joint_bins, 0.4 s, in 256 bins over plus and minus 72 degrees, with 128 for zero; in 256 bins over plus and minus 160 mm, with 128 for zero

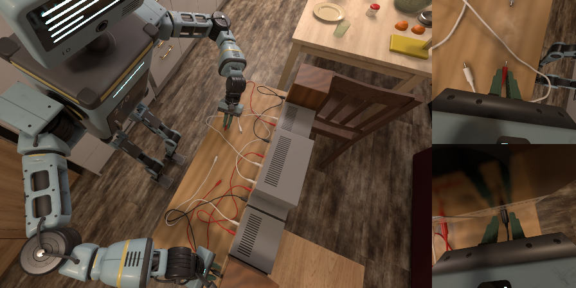R joints 102 53 -92 76 70 -48 30, 663 -408 45, 49 1 -87, 2 -100 0, 25. L joints 87 54 -84 109 86 -54 -39, 455 168 15, 4 -50 -86, -100 -6 -1, 10. Torso joints 400. Base. Camera 641 -306 844, -21 39 -90, 90 43 -2

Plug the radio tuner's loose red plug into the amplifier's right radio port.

131 134 127 141 125 125 132 50 131 129 130 132 127 125 136 0 128 128 128 128
